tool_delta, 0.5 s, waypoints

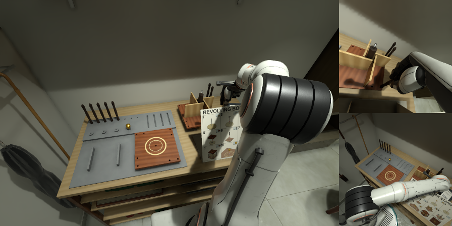R 332 542 677, 1 100 0, 15 0 99, 3, tips 22 54 177, 34 77 178, 8 79 178, -14 61 79, -31 59 72. Base. Camera 1568, 0 67 74, 100 0 0

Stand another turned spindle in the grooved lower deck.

R497505482500500500498t500509497i499495498m501495498r499500500l501500500 B500500500
